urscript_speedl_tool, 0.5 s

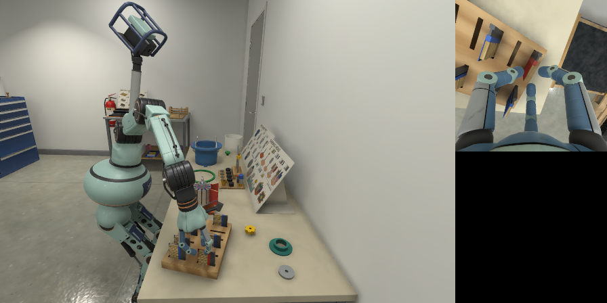R -59 517 554, 26 96 -5, -20 0 -98, 30, tips 0 -23 146, 19 11 146, -20 11 146. Base. Camera 612, 2 33 95, 100 -5 0

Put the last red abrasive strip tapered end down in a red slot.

speedl(in_tool([-0.008, 0.001, 0.033, 0.00, 0.00, 0.00]), a=5)
rq_move(242)
set_thumb([0.000, 0.015, 0.000])
set_index([-0.018, -0.011, 0.001])
set_middle([0.019, -0.011, 0.000])
set_base([0.000, 0.000, 0.000])
